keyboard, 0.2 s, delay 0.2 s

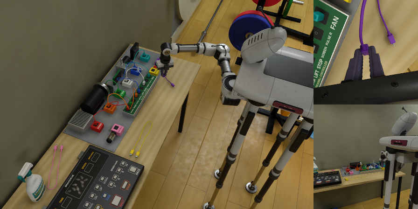R 110 1454 1561, -1 100 3, 95 0 32, 13. Base. Camera 2415, 3 75 66, 100 -4 0

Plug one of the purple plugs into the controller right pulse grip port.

> a16 r3 s3 i8 q11 j6 x13
